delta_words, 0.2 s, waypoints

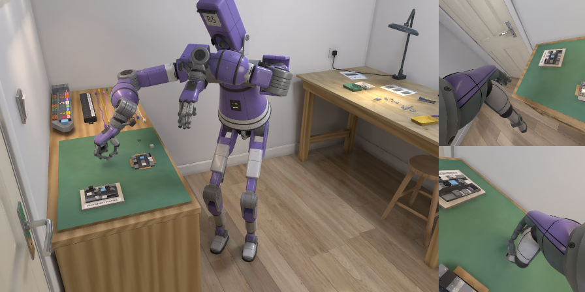R -457 725 1309, 1 100 -2, -87 0 -49, 3, tips 18 34 106, 18 59 107, 6 44 66, -10 42 59. L -114 516 1228, 0 100 0, 31 0 95, 96, tips 15 12 123, 21 -106 124, 4 -106 125, -13 -107 122. Base. Camera 766, 0 46 89, 100 0 0

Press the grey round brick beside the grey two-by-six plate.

R right 57 away 5 cw 4 close 3t500503499i500498499m500500500r500500500 L right 0 B500500500
